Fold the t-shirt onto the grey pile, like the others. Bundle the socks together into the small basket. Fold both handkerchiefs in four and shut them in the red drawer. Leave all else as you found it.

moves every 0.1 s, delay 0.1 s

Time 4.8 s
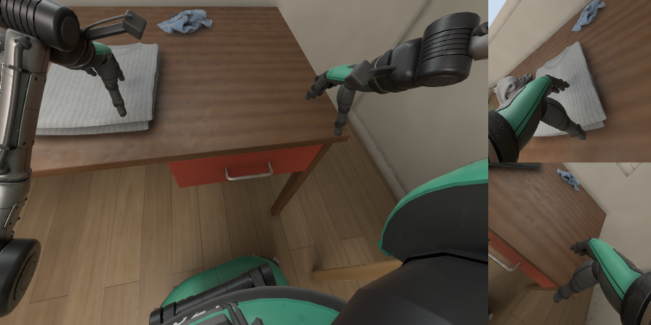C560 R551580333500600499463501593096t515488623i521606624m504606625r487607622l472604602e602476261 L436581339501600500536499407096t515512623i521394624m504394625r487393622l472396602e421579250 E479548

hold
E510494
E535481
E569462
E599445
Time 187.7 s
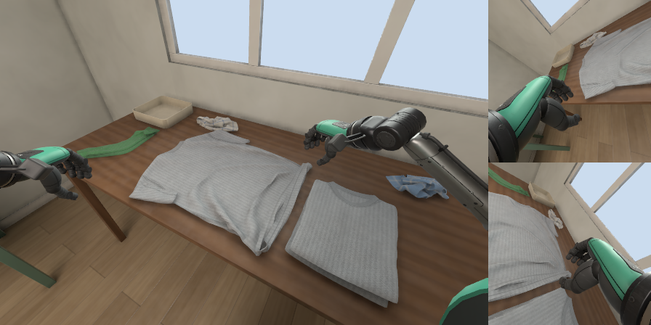C541 R548586358489596524464473589042t515518624i521575625m504575625r487575622l473577610e611575263 L407585327499598517504517402040t515481624i521426625m504426625r488425621l473424609e379566217 E488538

B512537466
R497499501 B514544460
B515551454
B517556449
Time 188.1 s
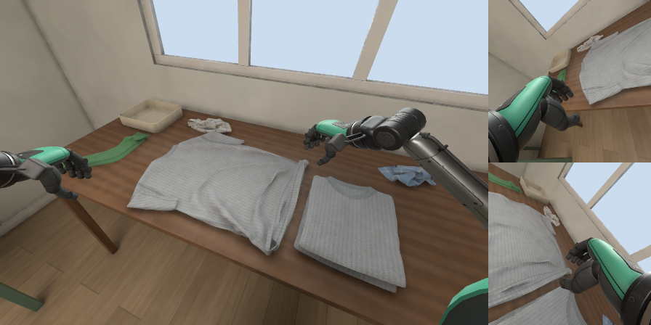C542 R549585358489596524464473589042t515518624i521575625m504575625r487575622l473577610e614575264 L407585326499598517504517402040t515481624i521426625m504426625r488425621l473424609e382566216 E488538

B519560445
B521564442
B522566440
B522567439
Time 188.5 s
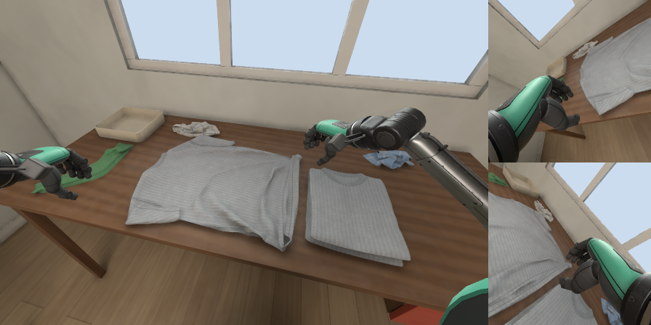C541 R549585358490596525464473589042t515518624i521575625m504575625r487575622l473577610e615575265 L407585327499598518504518402040t515481624i521426625m504426625r488425621l473424609e383566215 E488538

B522567439
B521565439
B520563442
B519560445
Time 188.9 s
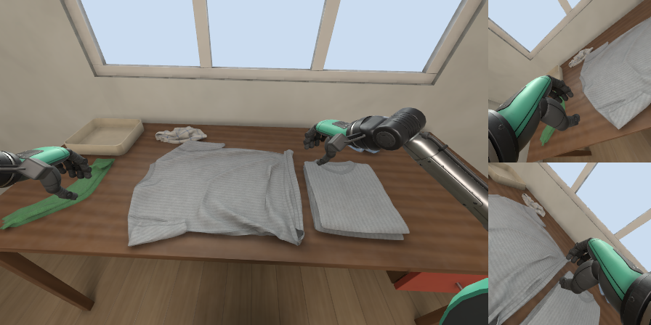C541 R549585358490596524464473589042t515518624i521575625m504575625r487575622l473577610e615575265 L407585327499598517504517402040t515481624i521426625m504426625r488425621l473424609e384566215 E488538

B518556449
B516550455
B513544461
B511536467
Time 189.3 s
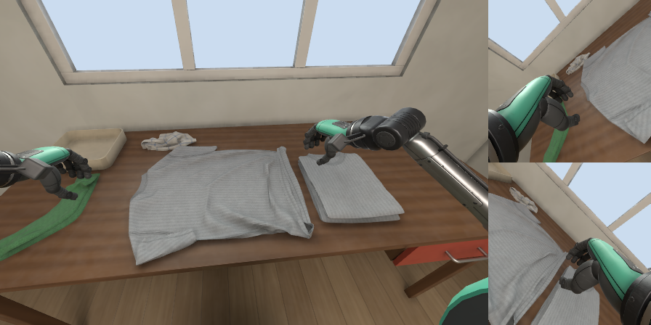C542 R549585358490596524464474589042t515518624i521575625m504575625r487575622l473577610e615575264 L407586326499598517504517402040t515481624i521426625m504426625r488425621l473424609e383566216 E488538

B508528474
B506520481
B503512489
hold
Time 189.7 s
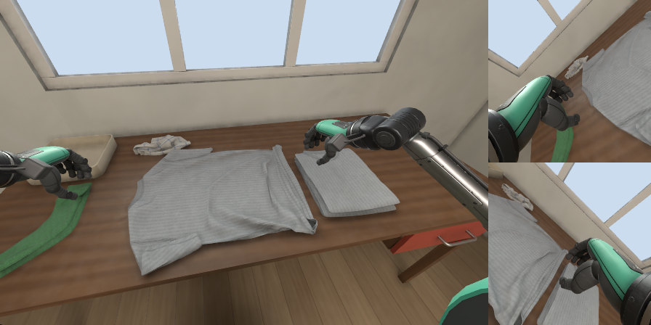C542 R549585358490596524464474589042t515518624i521575625m504575625r487575622l473577610e613575263 L407585326499598517504517402040t515481624i521426625m504426625r488425621l473424609e381566217 E488538

hold
hold
hold
hold
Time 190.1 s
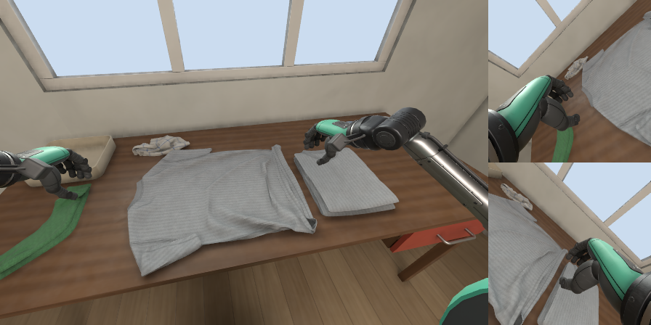C541 R549585358490596524464473589042t515518624i521575625m504575625r487575622l473577610e611575262 L407585327499598517504517402040t515481624i521426625m504426625r488425621l473424609e379566218 E488538

E501500
E512507
E532518
E548528
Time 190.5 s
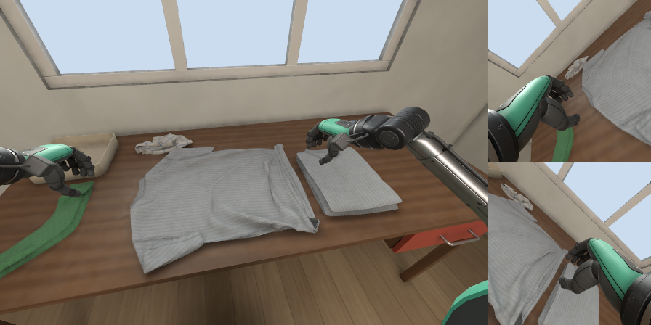C542 R552585357490596525466474590042t515518624i521575625m504575625r487575622l473577610e613574260 L409585329500598517501517402040t515481624i521426625m504426625r488425621l473424609e379566221 E489539

E547527
hold
hold
hold
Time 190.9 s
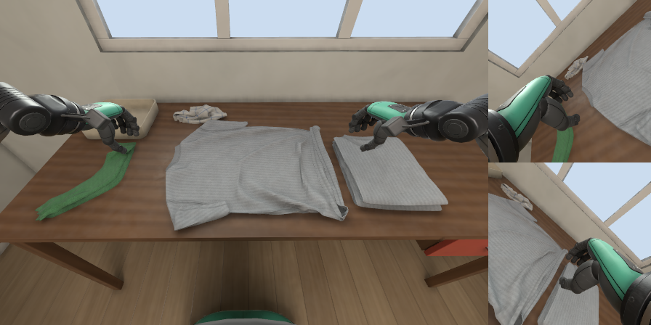C548 R574583347495596526482474595042t515518624i521575625m504575625r487575622l473577610e617572241 L428583344503598517484517403040t515481624i521426625m504426625r488425621l473424609e380564243 E499545

hold
hold
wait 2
B502499500
B509496499
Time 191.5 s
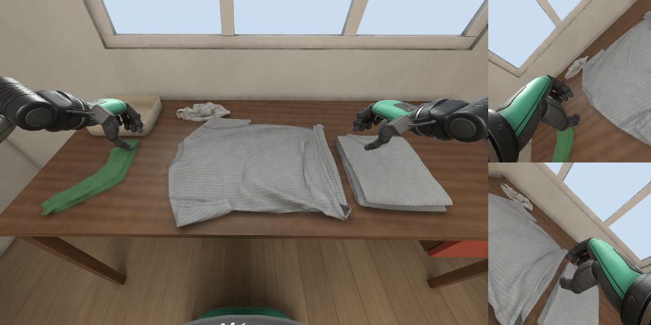C548 R575583346495596526483474595042t515518624i521575625m504575625r487575622l473577610e617572240 L429583345503598517483517403040t515481624i521426625m504426625r488425621l473424609e380564244 E500545

B518492498
B526489498
B532486498
B535485498
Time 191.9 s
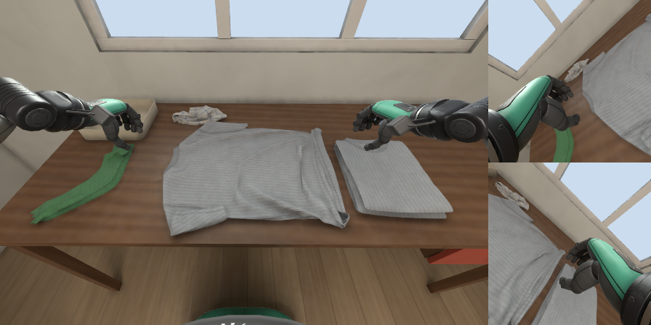C548 R575582346495596526483473595042t515518624i521575625m504575625r487575622l473577610e616572239 L429583345503598518483518403040t515481624i521426625m504426625r488425621l473424609e380564243 E500545

B533486498
B528488498
B520491499
B510495499
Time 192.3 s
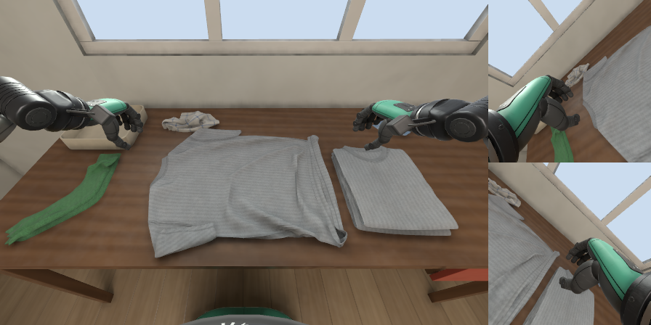C549 R575583346495597526483474595042t515518624i521575625m504575625r487575622l473577610e616572238 L429583345503599517483517403040t515481624i521426625m504426625r488425621l473424609e379563242 E500545

hold
hold
hold
hold
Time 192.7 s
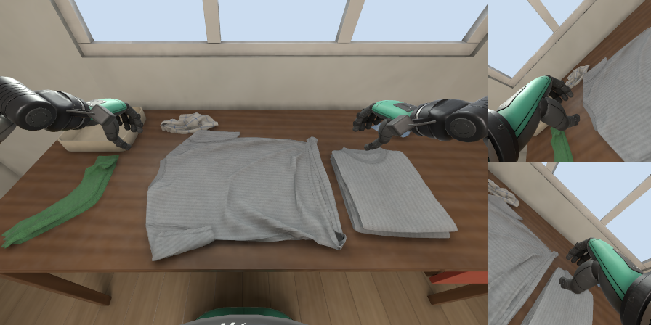C548 R575582346495596526483473595042t515518624i521575625m504575625r487575622l473577610e617572240 L429582345503598517483518403040t515481624i521426625m504426625r488425621l473424609e380564245 E500545

hold
hold
hold
hold
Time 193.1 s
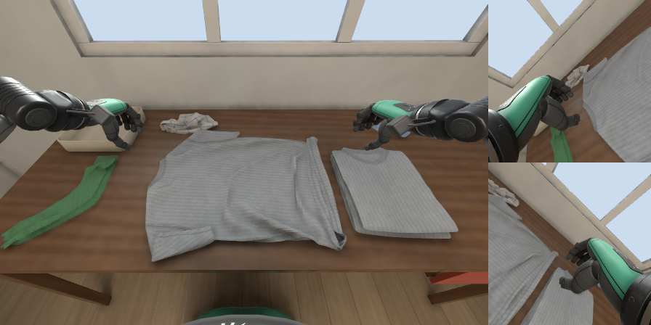C548 R575583346495596526483474595042t515518624i521575625m504575625r487575622l473577610e617572239 L429583345503598517483517403040t515481624i521426625m504426625r488425621l473424609e380564244 E500545

hold
R499500505499501500500t500499500i500501500m500502500r500502500l500502500 L504500507
R497501511497502500500t500493500i500507500m500507500r500508500l500507500 L508501516500499500500
R496502518496503500500t500488500i500513500m500512500r500513500l500513499 L513502526499498500500
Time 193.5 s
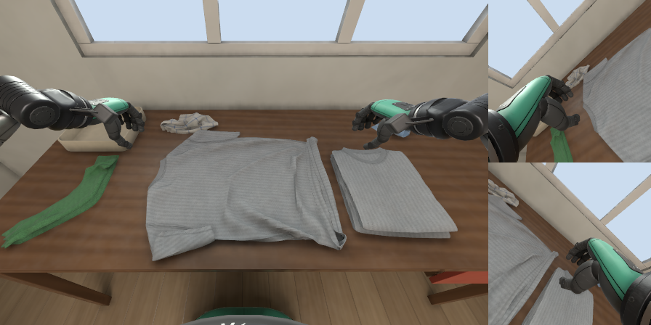C548 R574583348495597525484475595043t515518624i521576625m504576625r487576622l473578610e617572241 L431583347503598517483518403040t515481624i521426625m504426625r488425621l473424609e381564246 E500545

R494502522495503500500t500483500i500516500m500516500r500516500l500513498 L516502532499498500500
R493501524494503499500t500482500i500516500m500517500r500516499l500512497 L518502534499498500500
R493501524494504499500t500483499i500514500m500517500r500516499l500511495 L518502534500498500500
R493501523495504500500r500510500l499510495 L519501534500498500500
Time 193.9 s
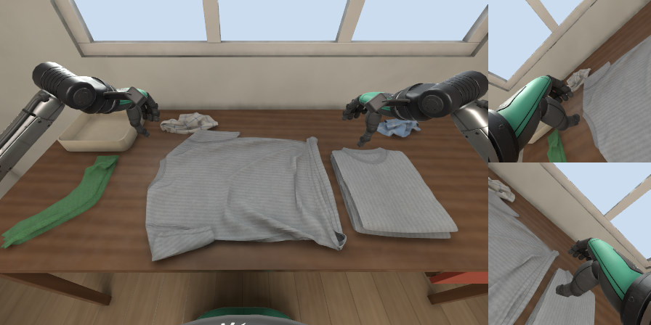C548 R572584357497599517488483598082t515498624i521595626m504596625r487596622l473595607e613573253 L437584360502599515486515402040t515481624i521426625m504426625r488425621l473424609e390570260 E500545

R493501523495504500500i500506500r500506500 L519501534500498500500
R493501523494503499500 L518501534500497501500
R493501523494503499500l500501500 L518502535500497501500
R493501523495504499500 L518502535500498500500
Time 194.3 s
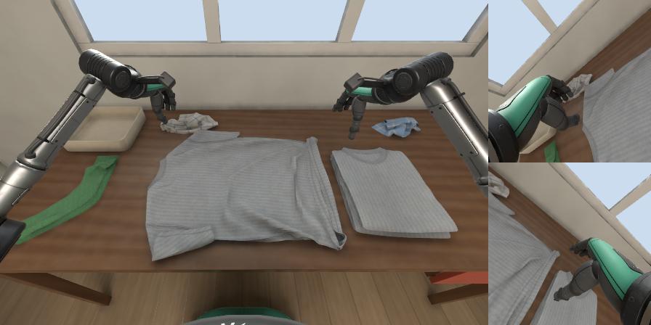C548 R569585367499600508493492599096t515490623i521603625m504604625r487604622l472603603e605572267 L445584375501599514490514402040t515481624i521426625m504426625r488425621l473424609e402571274 E500545

R493501523495504499500 L517502533500498500500
R494501518496503500500 L514501527
R496500513497502500500 L510501519501498500500
R498500506 L505500509
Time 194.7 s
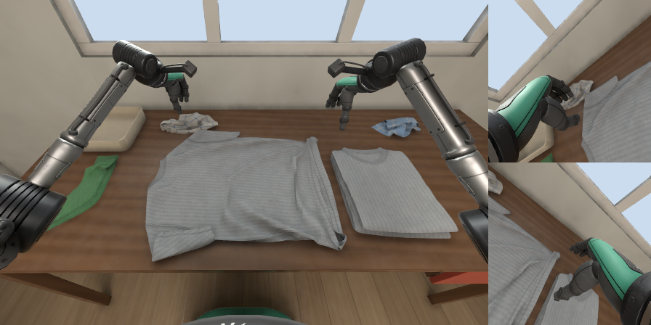C548 R566585375499600500498500600096t515490623i521603625m504604625r487604622l472603603e597570277 L452585388501599513492513401040t515481624i521426625m504426625r488425621l473424609e413568285 E500545

hold
hold
hold
L500501500
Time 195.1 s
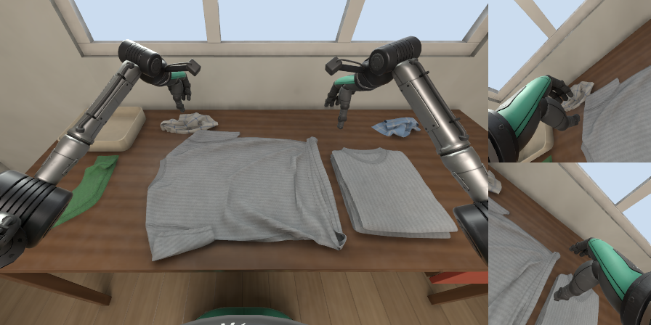C548 R566585376500600500499500600096t515490623i521603625m504604625r487604622l472603603e596569279 L453585390501599514493514401040t515481624i521426625m504426625r488425621l473424609e416568287 E500545

R500504501e499505501 L500504501e501504501
R500510501e498513501 L500510501e503513501
R500517500e498521502 L500518500499500500500e504522502
R500521500e498526502 L500523500e503528502
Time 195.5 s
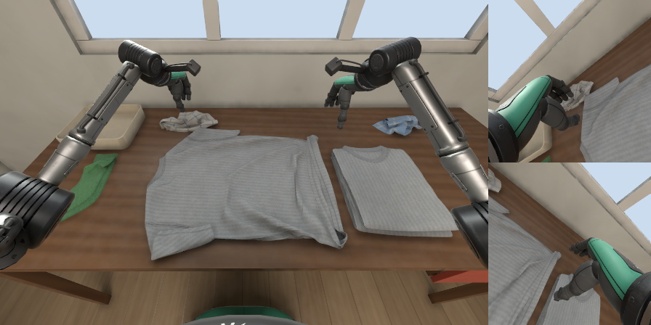C549 R566586376500600500499500600096t515490623i521603625m504604625r487604622l472603603e595569279 L453586389501599514493514401040t515481624i521426625m504426625r488425621l473424609e416568286 E500545

R500527500e498529502 L500527500e503531501
R500526500e499527502 L500525500e502529501
R500522500e500524503 L500521500e501526502
R500520500499500500500e500523503 L500519500e501525503
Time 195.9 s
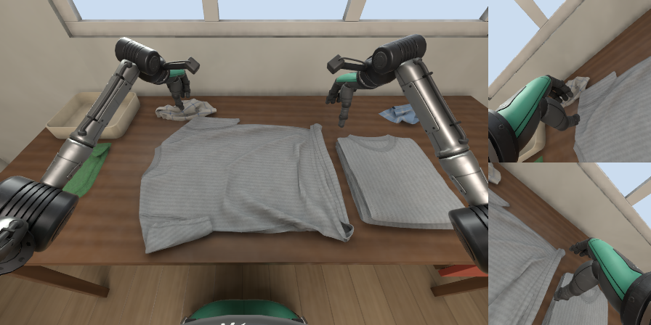C551 R566587372500600500499500600096t515490623i521603625m504604625r487604622l472603603e594571276 L453587386501599513493513401040t515481624i521426625m504426625r488425621l473424609e417570283 E500545

R500519499e500523504 L500519500e501525503
R500519500e501524503 L500520500e500525503
R500520500e501525503 L500520500e500526503
R500520500e501525503 L500521500e500526503
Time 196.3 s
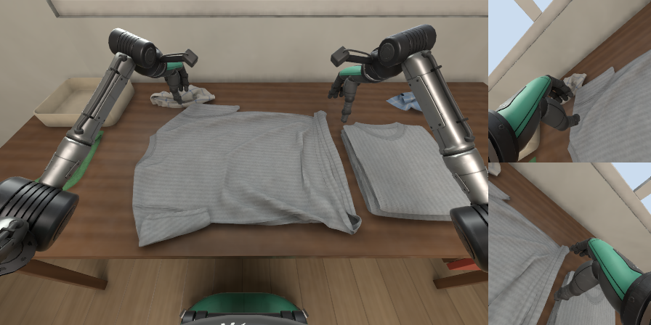C553 R566586369500600499499501600096t515490623i521603625m504604625r487604622l472603603e595571274 L453586382501599513493513401040t515481624i521426625m504426625r488425621l473424609e417571280 E500545

R500519500e501525503 L500520500e500526504
R500518500e501525504 L500518500e500526504
R500519500e501526504 L500518499e500527505
R500520499e501527503 L500520499e501528504
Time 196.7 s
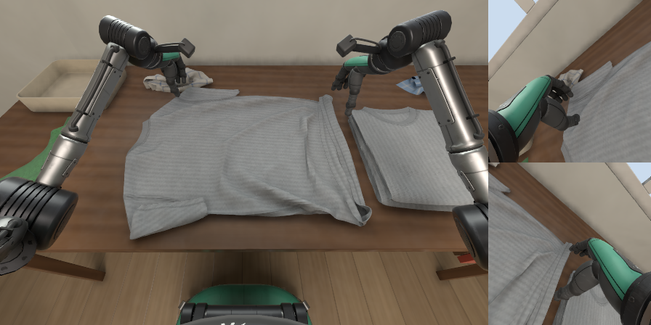C555 R565584365500600499498501600096t515490623i521603625m504604625r487604622l472603603e595572271 L453584378501599513493513401040t515481624i521426625m504426625r488425621l473424609e417572277 E500545

R500519499e501526503 L500519500e501528504
R500515500501500500500e501525505 L500515500e501526506
R500510500e501523507 L500510499e501524508
R500504499e500514506 L500503499e502516505
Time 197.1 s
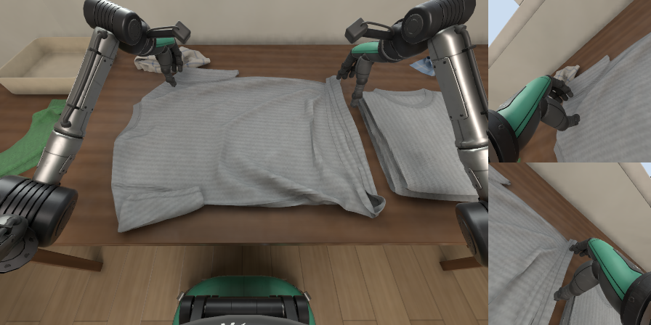C558 R566581360500600500498500600096t515490623i521602625m504604625r487604622l472603603e596572267 L453581373501599513493513401040t515481624i521426625m504426625r488425621l473424609e418573274 E500545

R500498499 L500498500
hold
hold
hold
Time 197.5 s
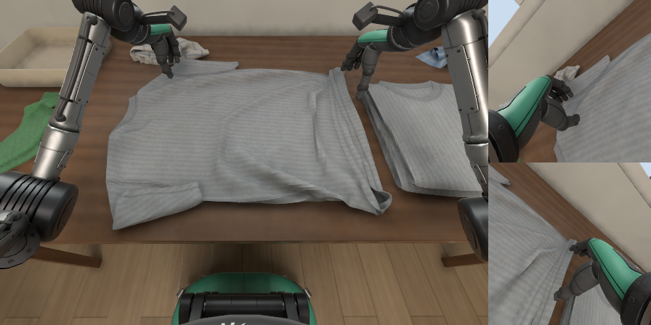C558 R566577358500600500498500600096t515490623i521602625m504604625r487604622l472603603e596572268 L453577372501599514493514401040t515481624i521426625m504426625r488425621l473424609e418574275 E500545

hold
Le492496499
L501500499e479486500
L500499499501500500500e472478500
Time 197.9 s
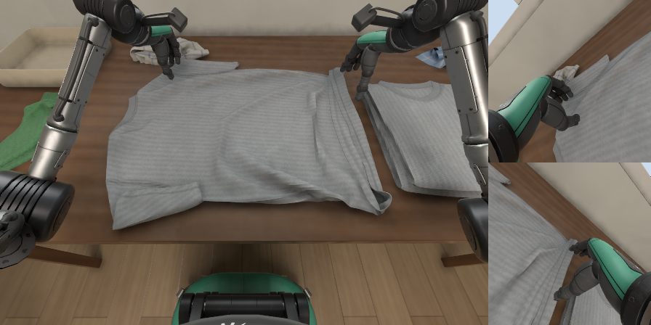C559 R566578358500600500498500600096t515490623i521602625m504604625r487604622l472603603e596572268 L453578372501599513493513401040t515481624i521426625m504426625r488425621l473424609e417573275 E500545

Le472475500
L499500500e475474501
Le478474501
Le481472501
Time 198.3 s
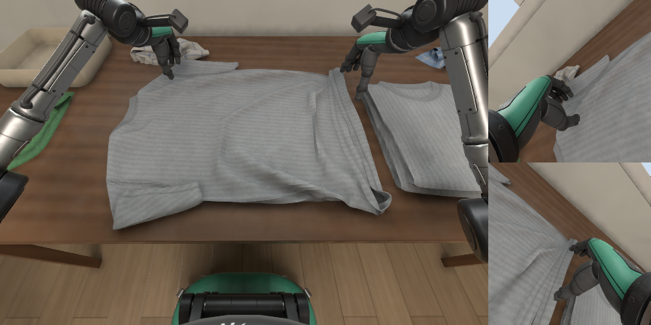C558 R566578358500600500498500600096t515490623i521602625m504604625r487604622l472603603e596572268 L453578372500599514493514401040t515481624i521426625m504426625r488425621l473424609e406563275 E500545

Le483472501
Le486472501
L499500500e490478501
Le495488500
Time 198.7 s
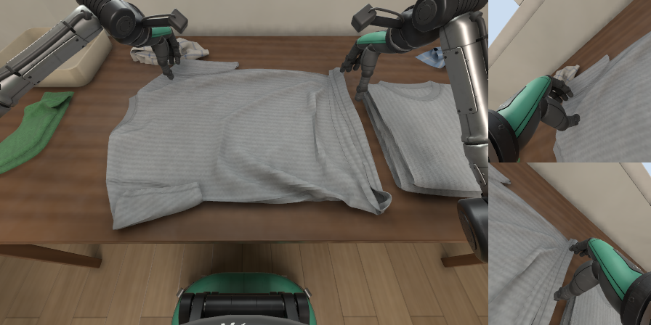C558 R566578358500600500498500600096t515490623i521602625m504604625r487604622l472603603e596573268 L453578372500599514493514401040t515481624i521426625m504426625r488425621l473424609e398551275 E500545

hold
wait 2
R500500500
Re513489498
Re525478497
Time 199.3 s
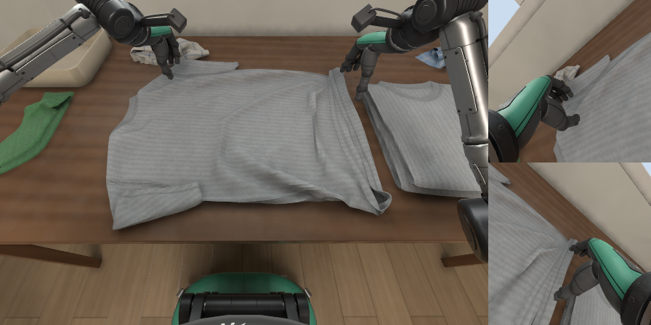C558 R566578358500600500498500600096t515490623i521602625m504604625r487604622l472603603e596572268 L453578372501599514493514401040t515481624i521426625m504426625r488425621l473424609e397548275 E500545

Re527472496
R500499500501500500500e524472496
Re521471496
Re518472497
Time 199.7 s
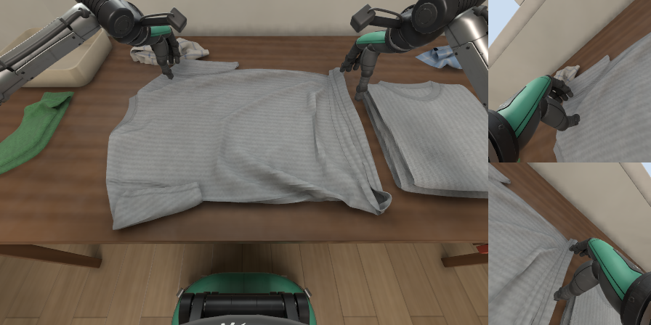C559 R565578358500600500498500600096t515490623i521602625m504604625r487604622l472603603e606562266 L453578372501599514493514401040t515481624i521426625m504426625r488425621l473424609e397548275 E500545

Re515472498
Re513473498
Re510475498
hold
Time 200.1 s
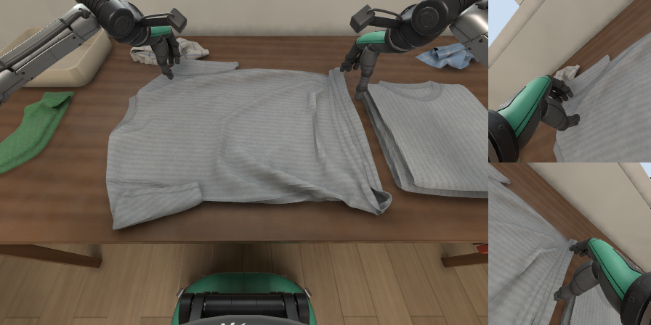C559 R565578358500600500498500600096t515490623i521602625m504604625r487604622l472603603e613550265 L453578372501599514493514401040t515481624i521426625m504426625r488425621l473424609e397548275 E500545

hold
hold
hold
hold
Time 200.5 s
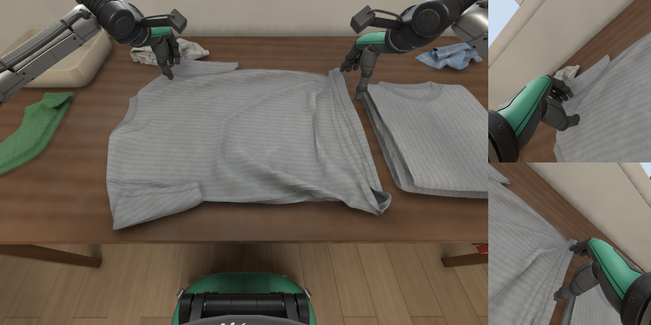C558 R566578358500600500498500600096t515490623i521602625m504604625r487604622l472603603e614547265 L453578372501599514493514401040t515481624i521426625m504426625r488425621l473424609e397548275 E500545

R500501502 L502501504
R501502505 L504502510499500500500
R501504508 L506505516498500500500
R501505510 L506506521498500500500
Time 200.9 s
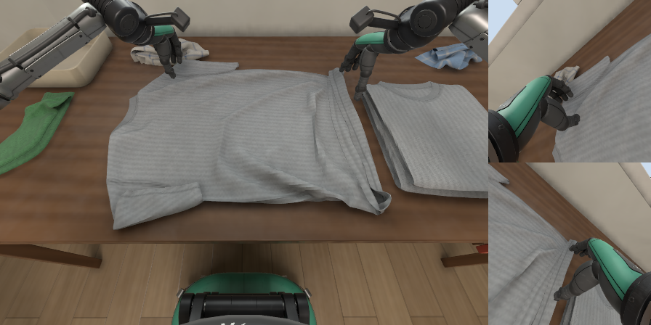C558 R566579360500600500498500600096t515490623i521602625m504604625r487604622l472603603e614547266 L454579375501599513493513401040t515481624i521426625m504426625r488425621l473424609e399548277 E500545

R502506511e495499507 L507507522
R502505512 L507506522499500500500
R501505511 L507505522498500500500
R501505511 L507506523
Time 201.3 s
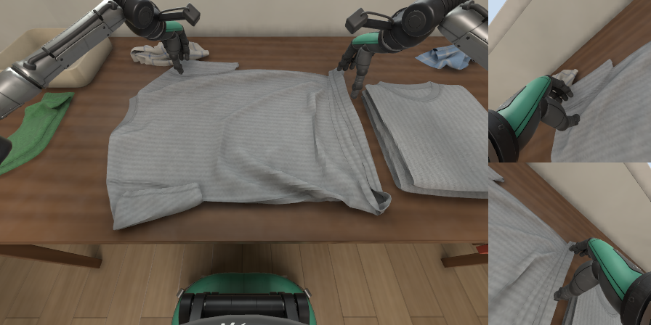C558 R566581365500600500498500600096t515490623i521602625m504604625r487604622l472603603e611547268 L457582384501600510492510401040t515481624i521426625m504426625r488425621l473424609e407548283 E500545

R501506511 L507506523499500500500
R502505511 L507506522499500500500
R501504509 L506504518
R501503506 L504503513500500501500
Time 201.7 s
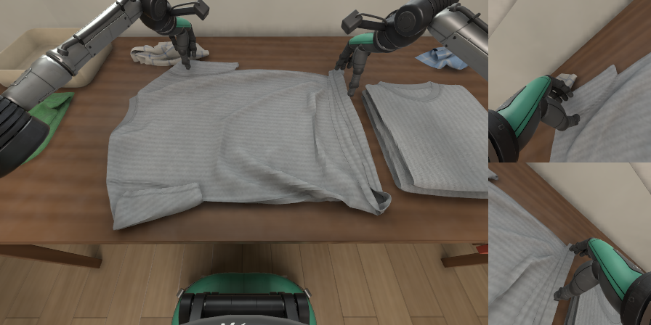C558 R567584370500600500498500600096t515490623i521602625m504604625r487604622l472603603e609548271 L460585394501600507492507401040t515481624i521426625m504426625r488425621l473424609e419547289 E500545

L502501506
hold
R499499500 L500499500
hold
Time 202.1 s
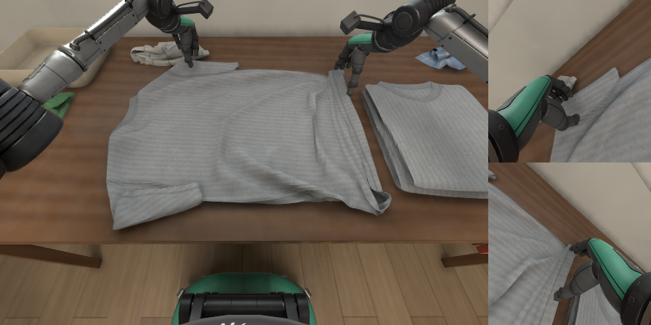C558 R567585371500600500498500600096t515490623i521602625m504604625r487604622l472603603e608549272 L461586396500600507492507401040t515481624i521426625m504426625r488425621l473424609e424545292 E500545

R500500500
R501503500 L500503500
R502506500 L500507500499499500500
R502509500 L500511501498499500500
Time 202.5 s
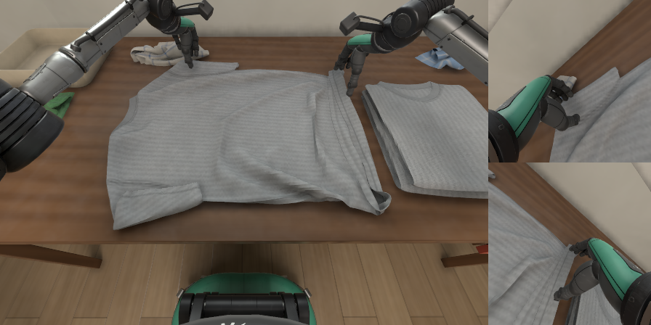C558 R567585371500600500498500600096t515490623i521602625m504604625r487604622l472603603e608549272 L461587397500600507492507401040t515481624i521426625m504426625r488425621l473424609e424546292 E500545

R502511500 L499513502498500500500
R502510499 L499512501
R502507499 L500509500499500500500
hold
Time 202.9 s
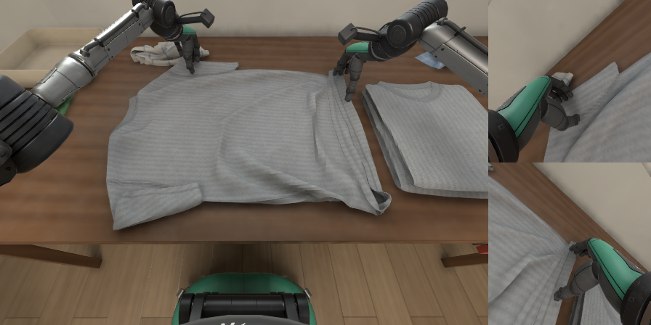C558 R568590371500600500498500600096t515490623i521602625m504604625r487604622l472603603e608550271 L461592397500600504493504400040t515481624i521426625m504426625r488425621l473424609e426547292 E500545

hold
R500500500
hold
L500500500
L500502500
L500504500
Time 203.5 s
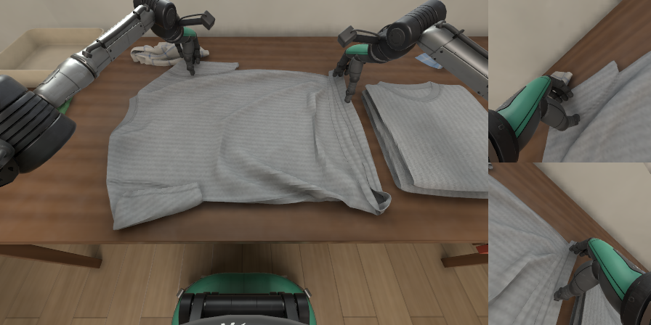C558 R568590371500600500498500600096t515490623i521602625m504604625r487604622l472603603e608551271 L461593397500600504493504400040t515481624i521426625m504426625r488425621l473424609e427547292 E500545

L500505500
L500504500
L500504500
L500505499
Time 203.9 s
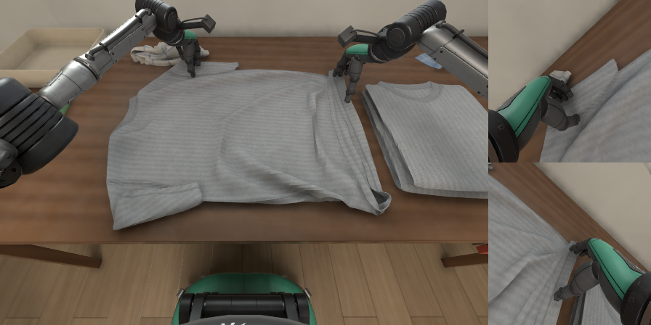C558 R568590371500600500498500600096t515490623i521602625m504604625r487604622l472603603e608551271 L461595397500600504493504400040t515481624i521426625m504426625r488425621l473424609e427548292 E500545

L500505499
L500500500
hold
L500500500
